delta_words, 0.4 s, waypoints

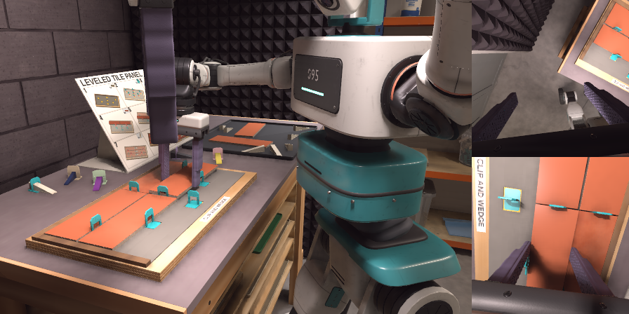R -139 333 866, -5 100 3, -93 -6 37, 75. L -85 84 410, 0 100 0, -24 0 97, 128. Base. Camera 1277, 0 31 95, 100 1 0

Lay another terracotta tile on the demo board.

R down 4 tipaway 0 close 10 L right 0 B500500500
